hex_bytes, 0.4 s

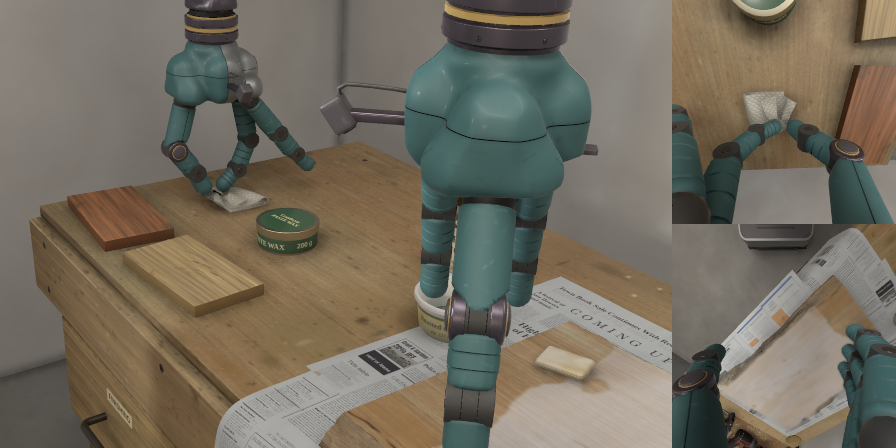R 116 365 615, 0 100 0, 17 0 99, 202, tips 0 -119 232, 37 116 235, 0 116 235, -37 116 235. L -188 554 1447, -1 100 -1, -84 -1 -54, 8, tips 0 20 232, 37 -159 211, 0 -17 235, -37 -164 206. Camera 598, 1 40 92, 100 -3 0

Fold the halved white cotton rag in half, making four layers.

8007FF8008008008000008008008008008008008008008008008008007FB7D3817800800800FFF8007BB80080080080080085B803800800800
